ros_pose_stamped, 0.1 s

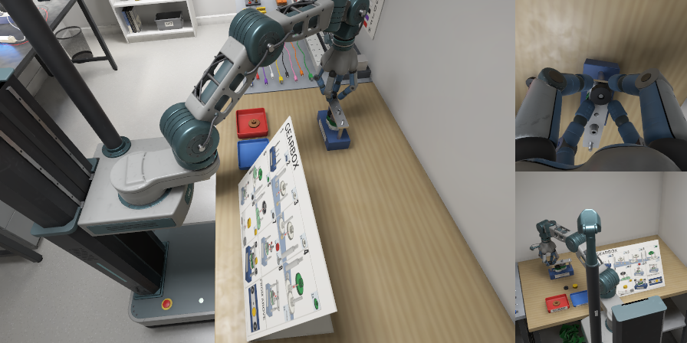R 657 266 978, 0 0 -100, 81 -58 0, 35, tips 0 -27 158, 27 0 158, 0 27 157, -27 0 157. Base. Camera 372 -467 1553, 1 61 -80, 99 -9 -5
pose: {position: {x: 0.6572, y: 0.2664, z: 0.9775}, orientation: {x: 0.890, y: 0.456, z: 0.000, w: 0.001}}
gripper: {position: 0.0347}
thumb: {thumb_x: 0.0000, thumb_y: -0.0271, thumb_z: 0.1578}
index: {index_x: 0.0266, index_y: 0.0000, index_z: 0.1578}
middle: {middle_x: 0.0000, middle_y: 0.0266, middle_z: 0.1571}
ring: {ring_x: -0.0266, ring_y: 0.0000, ring_z: 0.1574}
base: {forward: 0.0000, left: 0.0000, turn_left: 0.000}

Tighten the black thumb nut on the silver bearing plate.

pose: {position: {x: 0.6571, y: 0.2656, z: 0.9774}, orientation: {x: 0.756, y: 0.655, z: 0.000, w: 0.001}}
index: {index_x: 0.0267, index_y: 0.0000, index_z: 0.1577}
middle: {middle_x: 0.0000, middle_y: 0.0268, middle_z: 0.1571}
ring: {ring_x: -0.0267, ring_y: 0.0000, ring_z: 0.1574}
base: {forward: 0.0001, left: 0.0000, turn_left: 0.000}
